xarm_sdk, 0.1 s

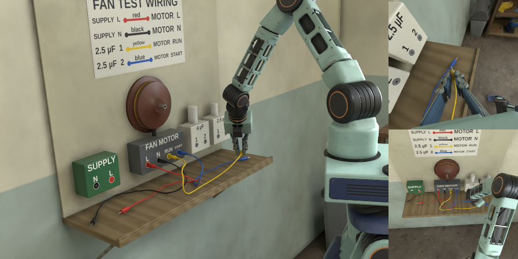R 406 -335 65, 6 -55 -83, -99 -11 -1, 11. Camera 96 1273 588, 28 -92 -26, -96 -28 -5
arm.set_servo_cartesian([405.9, -335.3, 65.4, -179.5, -33.4, -84.1])
arm.set_gripper_position(70)

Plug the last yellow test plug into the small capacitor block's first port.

arm.set_servo_cartesian([409.4, -343.0, 74.4, -179.5, -33.4, -75.1])
arm.set_gripper_position(0)
